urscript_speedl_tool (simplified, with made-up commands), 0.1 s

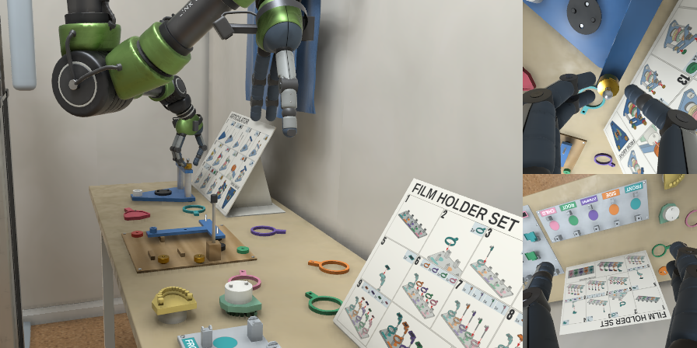R 21 89 755, -1 100 0, -21 -1 98, 126, tips 0 -75 146, 12 74 147, -12 74 147. L -221 355 1762, -2 100 -3, 79 3 62, 33, tips 0 26 146, 12 -24 146, -12 -24 147. Base. Camera 481, 1 22 98, 100 -3 0

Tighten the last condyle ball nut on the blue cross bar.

right: speedl(in_tool([0.000, 0.000, 0.000, 0.00, 0.00, 0.00]), a=5)
right: rq_move(0)
right: set_thumb([0.000, 0.000, 0.000])
right: set_index([0.000, 0.000, 0.000])
right: set_middle([0.000, 0.000, 0.000])
left: speedl(in_tool([-0.004, -0.001, -0.001, 0.00, 0.00, 0.00]), a=5)
left: rq_move(189)
left: set_thumb([0.000, 0.000, 0.000])
left: set_index([0.000, 0.000, 0.000])
left: set_middle([0.000, 0.000, 0.000])
set_base([0.000, 0.000, 0.00])
